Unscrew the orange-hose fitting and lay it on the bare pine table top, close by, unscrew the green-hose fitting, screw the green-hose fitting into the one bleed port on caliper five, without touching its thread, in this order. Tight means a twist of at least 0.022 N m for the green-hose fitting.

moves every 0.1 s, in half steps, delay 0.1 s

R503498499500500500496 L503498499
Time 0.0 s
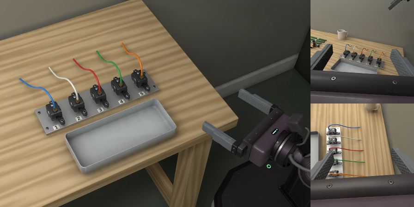C550 R486676516435573480456486589110e593606570 L545687403427507567568502574110e668701363

R507508495495510497500
R513524489487524495489
R517540482480538491500
R522552476473548488482
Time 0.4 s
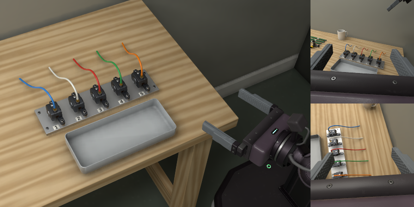C550 R488681514435574484472496596099e589608571 L545687403427507567568502574110e668701363

R524558472468554488500
R525560470466558487493
R527560471466558487500
R527558471468556488493
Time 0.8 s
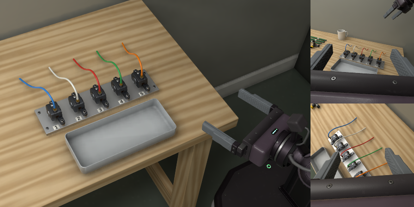C550 R493695508438578492516522596084e578617571 L545687403426507567568502574110e668701363

R526558473469556486500
R526560473467558485493
R527562471466558487500
R527560471468556488493
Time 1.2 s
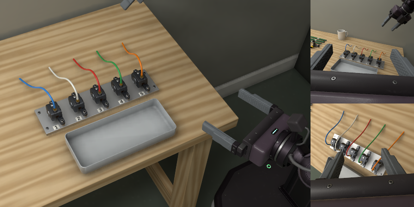C550 R498709501445583498557540572070e566633569 L545687403426507567568502574110e668701363

R528560472469556486500
R528560469467558485493
R528560469466558487500
R528560469468556488493
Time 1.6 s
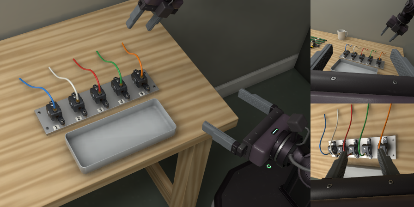C550 R503723495454589499585545529056e560648565 L545687403426507567568502574110e668701363

R527558467468556488500
R527558467466556487497
R523550474473548488500
R517536482480536491500
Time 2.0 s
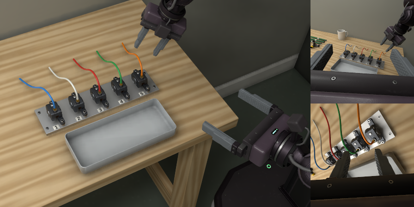C550 R508736488462592495591537482046e558658561 L545687403426507567568502574110e668701363

R511520488487520495500
hold
R503498499500500500500
hold
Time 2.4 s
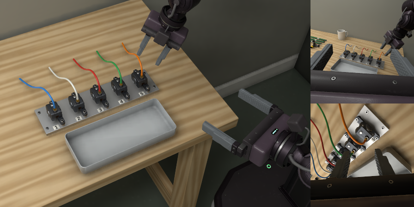C550 R509739487463593493590534471046e559659561 L545687403427507567568502574110e669701363

hold
R500502500500500496500
R496510500502500488500
R489518499504500480500
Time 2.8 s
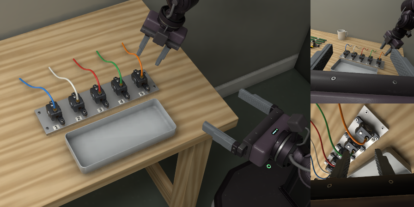C550 R509740487467594494591530472046e558661559 L545687403427507567568502574110e668701363

R486524497505500473500e470538455 L503500499
R488530498506500472500e465528452
R492536498505500473496e466520453
R499540497505500478500e472516458
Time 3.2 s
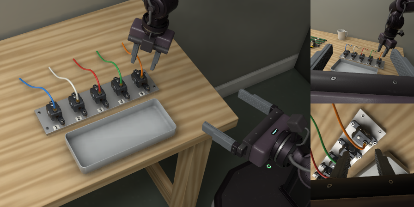C550 R505747486488599498596511473046e551668550 L544687403426507567568502574110e669701363

R503542499503500481492e477512463
R504536502503500486500e482508470
R504526502502500492500e488506480
R502516501502500496500e491504486
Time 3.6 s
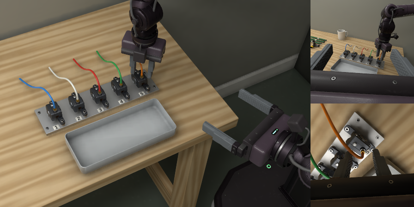C550 R506755486499600500596500473038e547669544 L545687403426507567568502574110e669701363

hold
R503498499
hold
hold
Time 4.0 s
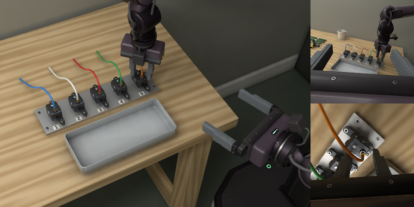C550 R505756486500600500596500473038e547669544 L545687403427507567568502574110e669701363

hold
hold
R504498500
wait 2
R503498499500500500488
hold
Re496494498
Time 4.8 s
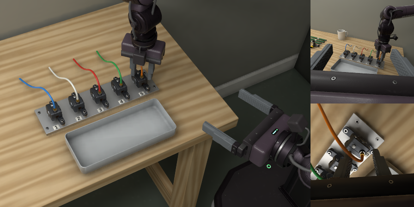C550 R506756486500600500596500473038e547669544 L545687403427507567568502574110e669701363

R504500500
R504498500500500500468
R502498501
hold
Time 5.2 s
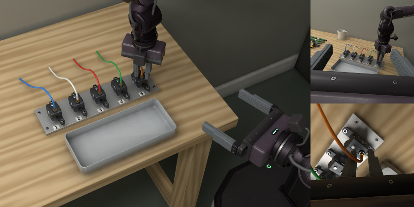C550 R506756486500600501596500473008e547669544 L545687403427507567568502574110e669701363

hold
hold
R503498499500494500500e495492497
R503498499500456500500e489480499
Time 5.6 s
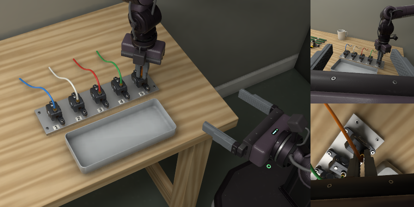C550 R506756486500600500597500475007e546668544 L545687403427507567568502574110e669701363

R503498499500416500500
R503498499500402500500
R504498500500400500500
R504498500500398500500
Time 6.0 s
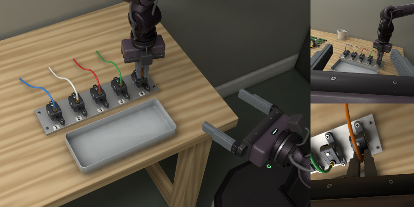C550 R506756486500600500590500543007e545665544 L545687403427507567568502574110e669701363

R504498500500398500500
R504498500500398500500
R504498500500398500500
R504498500500398500500
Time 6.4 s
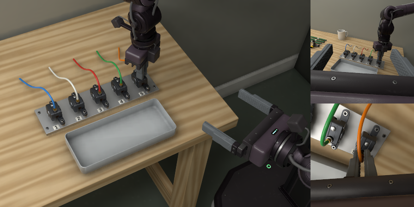C550 R505756486500600500533500595007e544663544 L545687403426507567568502574110e669701363

R506498501500406500517e492488494
R506498501500442500500
R506498501500480500500
hold
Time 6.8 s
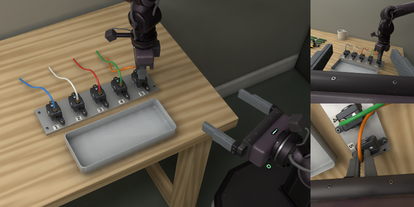C550 R506756486500600500487500599020e544661544 L545687403427507567568502574110e669701363

hold
hold
R501498498500508500500
R503498499500546500500
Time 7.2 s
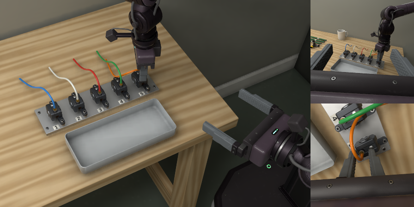C550 R506756486500600500490500599024e544661544 L545687403427507567568502574110e669701363

R502498501500588500500
R502498501500604500500
R503498499500606500500
R503498499500608500500
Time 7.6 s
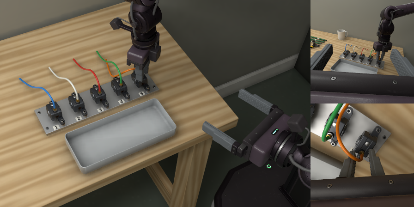C550 R506756486500600500559500580024e545664544 L545687403427507567568502574110e669701363

R502500501500608500500
R502500501500608500500
R503498499500608500500
R503498499500608500500
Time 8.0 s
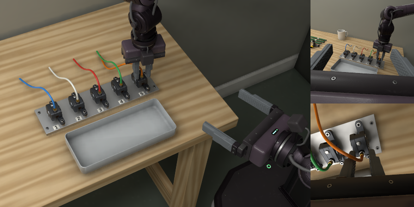C550 R506756486500600500600500510024e546666544 L545687403427507567568502574110e669701363

R504498502500606500500e496498495
R502498501500606500500
R503498499500600500500e496500495
R504500500500562500500
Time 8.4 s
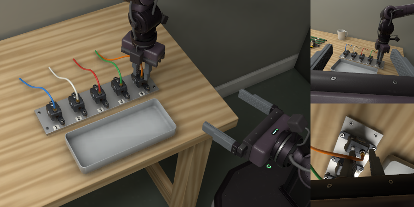C550 R506756486500600500576500435024e546666544 L545687403427507567568502574110e669701363

hold
R502498501500504500500
R504498500500500500476
hold
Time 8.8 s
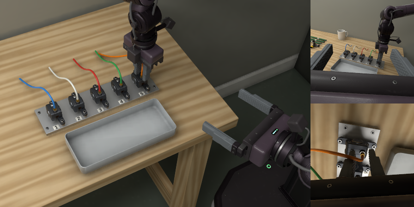C550 R506756486500600500570500428024e546666544 L545687403427507567568502574110e669701363

R502498501
hold
hold
hold
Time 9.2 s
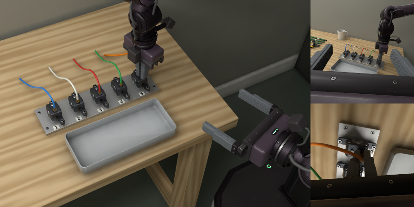C550 R506756486500600500570500428006e546666544 L545687403427507567568502574110e669701363

R503498499500492500500
R503498499500454500500
R503498499500414500500
R503498499500396500500
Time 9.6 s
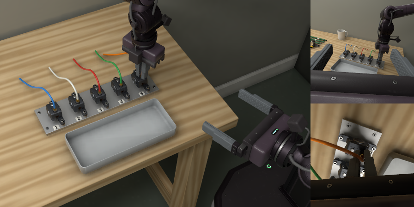C550 R506756486500600500590500457006e545665544 L545687403427507567568502574110e669701363

R503498499500392500500
R503498499500392500500
R503498499500394500500
R505498498500394500500
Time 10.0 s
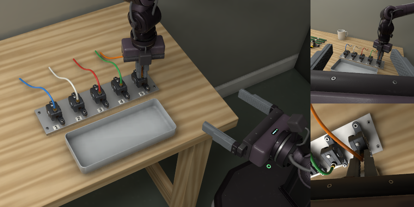C550 R506756486500600500593500537006e544664544 L545687403427507567568502574110e669701363

R505498498500392500500
R505498498500392500500e493486496
R505498498500392500500
R506498501500392500500
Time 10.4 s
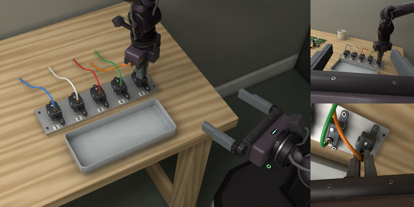C550 R505756486500600500535500594006e543661544 L545687403427507567568502574110e669701363

R506498501500400500517
R506498501500440500500
R506498501501480498500
hold
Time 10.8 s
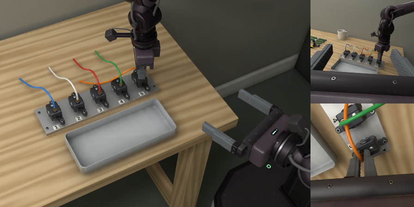C550 R505756486500600500487500599008e543660544 L545687403427507567568502574110e669701363

hold
hold
R502498501499508502500
R501498498499546502500
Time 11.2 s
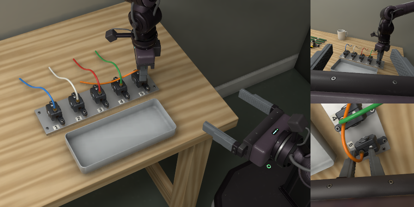C550 R506756486500600500490500599023e543660544 L545687403427507567568502574110e669701363

R503498499500588500500
R503500499500604500500
R502500501500606500500
R502498501500608500500
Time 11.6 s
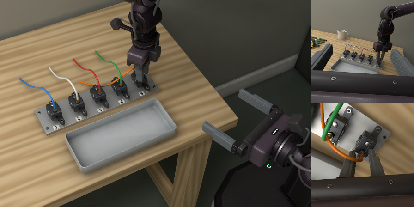C550 R506756486500600500559500580023e544662544 L545687403427507567568502574110e669701363

R502498501500608500500
R503498499500608500500e498506495
R503498499500608500500
R502498501500606500500
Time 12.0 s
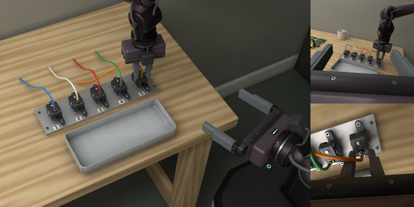C550 R506756486500600500600500510023e545664544 L545687403427507567568502574110e669701363

R504498502500608500500
R503498499500608500500
R503498499500600500500
R502498501500562500500
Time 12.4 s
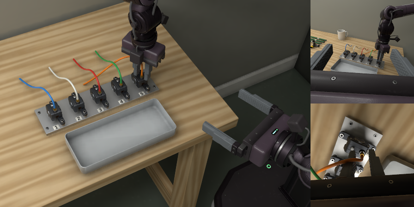C550 R506756486500600500576500435023e546666544 L545687403427507567568502574110e669701363

hold
hold
hold
R503498499499500502476
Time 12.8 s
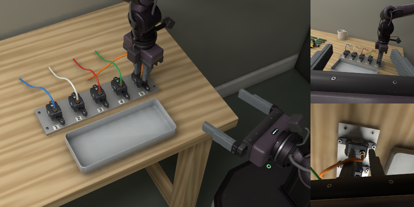C550 R506756486500600500570500428023e546666544 L545687403427507567568502574110e669701363

hold
hold
hold
hold
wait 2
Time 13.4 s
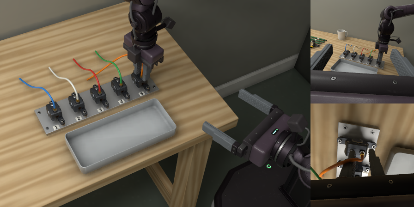C550 R506756486500600500570500428023e546666545 L545687403427507567568502574110e669701363

hold
hold
hold
R504498500500476500500
